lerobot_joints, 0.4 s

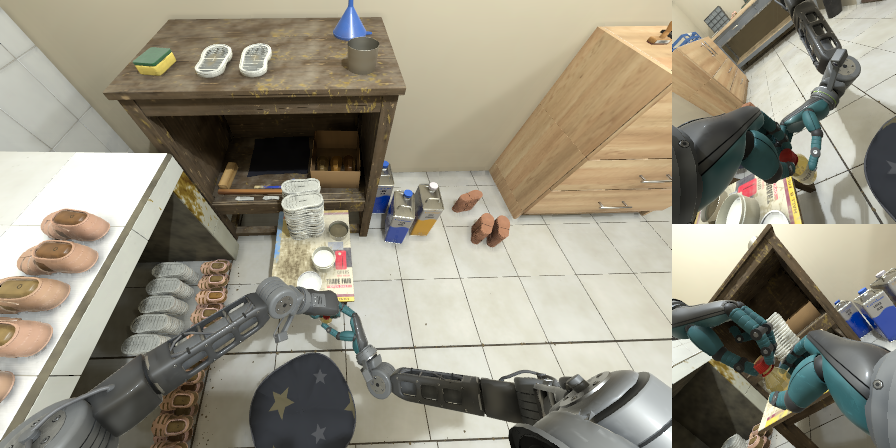R joints -16 26 -52 90 72 53 25, 360 -77 398, 72 67 -16, 69 -71 14, 32, tips 18 23 125, 20 71 126, 4 69 125, -12 66 121. L joints 61 22 -97 94 87 -45 -47, 365 -73 445, 2 0 -100, 34 94 0, 15, tips 16 -33 124, 24 -65 125, 6 -61 125, -10 -43 56. Torso joints 27. Base. Camera 221 -32 1177, 47 -25 -85, -46 -89 0
{"right_j1.pos": -15.6, "right_j2.pos": 26.3, "right_j3.pos": -51.8, "right_j4.pos": 89.8, "right_j5.pos": 71.9, "right_j6.pos": 53.3, "right_j7.pos": 24.7, "right_grip.pos": 33, "right_thumb_x.pos": 17.6, "right_thumb_y.pos": 23.3, "right_thumb_z.pos": 124.6, "right_index_x.pos": 19.9, "right_index_y.pos": 70.6, "right_index_z.pos": 125.7, "right_middle_x.pos": 3.9, "right_middle_y.pos": 69.5, "right_middle_z.pos": 125.3, "right_ring_x.pos": -12.2, "right_ring_y.pos": 66.1, "right_ring_z.pos": 120.8, "left_j1.pos": 61.0, "left_j2.pos": 22.1, "left_j3.pos": -97.1, "left_j4.pos": 93.8, "left_j5.pos": 87.1, "left_j6.pos": -45.3, "left_j7.pos": -46.7, "left_grip.pos": 16, "left_thumb_x.pos": 15.9, "left_thumb_y.pos": -32.6, "left_thumb_z.pos": 124.1, "left_index_x.pos": 23.6, "left_index_y.pos": -64.5, "left_index_z.pos": 125.3, "left_middle_x.pos": 6.2, "left_middle_y.pos": -60.6, "left_middle_z.pos": 125.0, "left_ring_x.pos": -10.0, "left_ring_y.pos": -42.7, "left_ring_z.pos": 55.5, "t1.pos": 27.1, "forward.pos": 0.0, "left.pos": 0.0, "turn_left.pos": 0.0}

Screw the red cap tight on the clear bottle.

{"right_j1.pos": -9.5, "right_j2.pos": 35.4, "right_j3.pos": -56.5, "right_j4.pos": 90.9, "right_j5.pos": 66.8, "right_j6.pos": 44.8, "right_j7.pos": 35.4, "right_grip.pos": 18, "right_thumb_x.pos": 18.7, "right_thumb_y.pos": 57.3, "right_thumb_z.pos": 112.5, "right_index_x.pos": 20.2, "right_index_y.pos": 50.2, "right_index_z.pos": 119.6, "right_middle_x.pos": 4.3, "right_middle_y.pos": 58.7, "right_middle_z.pos": 121.3, "right_ring_x.pos": -12.0, "right_ring_y.pos": 64.1, "right_ring_z.pos": 120.3, "left_j1.pos": 62.4, "left_j2.pos": 7.5, "left_j3.pos": -95.4, "left_j4.pos": 73.6, "left_j5.pos": 104.0, "left_j6.pos": -75.4, "left_j7.pos": -98.0, "left_grip.pos": 0, "left_thumb_x.pos": 15.9, "left_thumb_y.pos": -47.6, "left_thumb_z.pos": 119.1, "left_index_x.pos": 22.6, "left_index_y.pos": -56.4, "left_index_z.pos": 122.8, "left_middle_x.pos": 6.2, "left_middle_y.pos": -54.1, "left_middle_z.pos": 122.4, "left_ring_x.pos": -10.0, "left_ring_y.pos": -42.5, "left_ring_z.pos": 55.8, "t1.pos": 26.8, "forward.pos": 0.1, "left.pos": 0.1, "turn_left.pos": 0.0}
